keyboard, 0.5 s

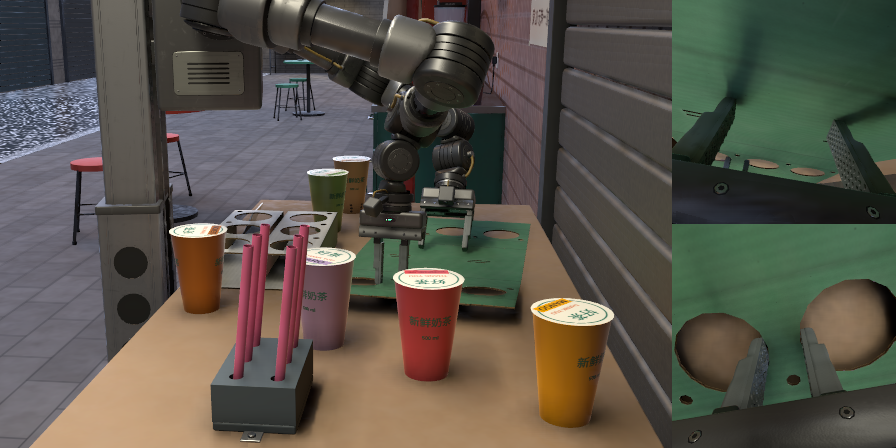R 95 442 1384, -4 99 -13, -96 0 26, 30. L 223 451 1651, -17 76 -63, 97 0 -26, 80. Base. Camera 469, 0 24 97, 100 0 0

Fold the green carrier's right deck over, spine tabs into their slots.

R> d7 r51 w25 k13 j3 x10 L> f1
